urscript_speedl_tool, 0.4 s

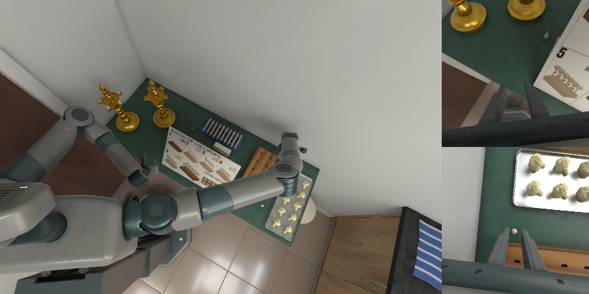R 476 1147 339, 22 97 -14, -53 0 -85, 26. L -300 1141 303, -7 87 49, 99 0 14, 39. Base. Camera 1227, 8 94 34, 100 -9 0

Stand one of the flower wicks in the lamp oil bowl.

speedl(in_tool([-0.007, 0.000, 0.021, 0.00, 0.00, 0.00]), a=5) # right
rq_move(204) # right
speedl(in_tool([0.000, 0.000, 0.000, 0.00, 0.00, 0.00]), a=5) # left
rq_move(178) # left
set_base([0.000, 0.000, 0.000])
